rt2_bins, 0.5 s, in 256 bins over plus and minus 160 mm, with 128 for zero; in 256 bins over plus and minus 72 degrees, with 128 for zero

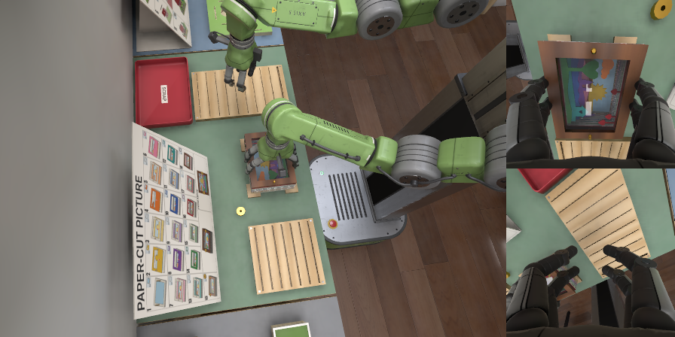R 544 -218 159, 0 0 -100, -49 -87 0, 37, tips 18 -27 146, 18 26 146, -18 26 147, -18 -27 147. L 481 16 64, 0 1 -100, 100 1 0, 121, tips 19 71 148, 18 -66 148, -18 -66 147, -18 70 147. Base. Camera 621 342 941, -9 -34 -94, -99 13 5

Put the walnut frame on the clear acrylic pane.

0 128 128 128 128 128 128 181 128 128 128 128 128 128 128 128 128 128 128 128 128 128 126 128 128 128 0 128 144 124 128 102 125 128 102 125 128 154 123 128 128 128
